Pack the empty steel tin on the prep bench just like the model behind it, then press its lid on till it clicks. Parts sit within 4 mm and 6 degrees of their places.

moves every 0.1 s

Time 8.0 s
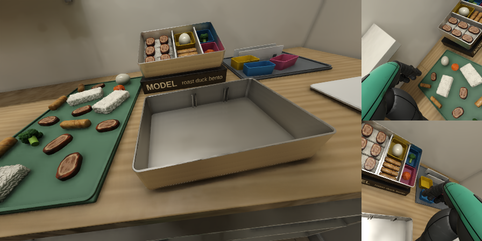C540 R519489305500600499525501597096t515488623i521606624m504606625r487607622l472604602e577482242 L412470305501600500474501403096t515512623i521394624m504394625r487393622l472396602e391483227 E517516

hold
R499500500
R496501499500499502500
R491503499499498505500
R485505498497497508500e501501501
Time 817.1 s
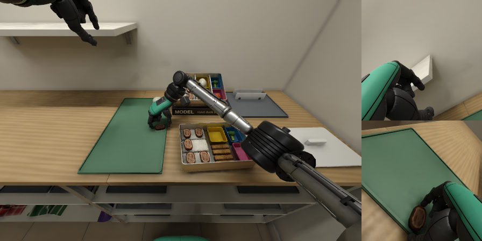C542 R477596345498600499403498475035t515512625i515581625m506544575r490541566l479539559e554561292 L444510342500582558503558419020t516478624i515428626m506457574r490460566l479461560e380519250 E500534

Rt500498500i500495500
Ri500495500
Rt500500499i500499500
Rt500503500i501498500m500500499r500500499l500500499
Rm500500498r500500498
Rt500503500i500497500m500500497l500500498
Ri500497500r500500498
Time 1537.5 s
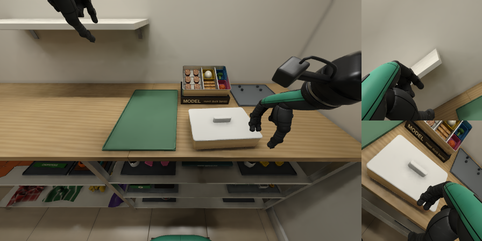C543 R554560299500598481493519598049t515515625i524579626m506579625r491540566l479539560e624546250 L444508342499581558503558419026t515481625i515425625m507457574r490459566l479461560e380516249 E500534

R504497488
hold
R500500500
hold
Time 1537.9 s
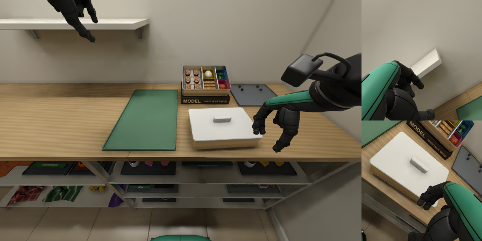C543 R555560297500598479493521598049t515515625i524579626m506579625r491540566l479539560e625545248 L444508342499581558503558419026t515481625i515425625m507457574r490459566l479461560e380516249 E500534

hold
hold
hold
hold
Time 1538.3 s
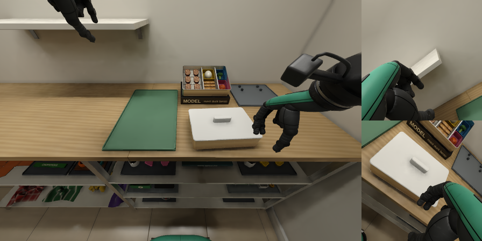C543 R555560297500598479493521598049t515515625i524579626m506579625r491540566l479539560e625545248 L444508342499581558503558419026t515481625i515425625m507457574r490459566l479461560e380516249 E500534

hold
hold
hold
hold
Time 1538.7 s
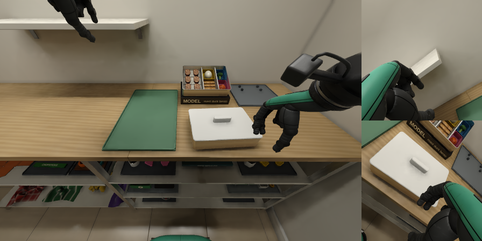C543 R555560297500598479493521598049t515515625i524579626m506579625r491540566l479539560e625545248 L444508342499581558503558419026t515481625i515425625m507457574r490459566l479461560e380516249 E500534

done
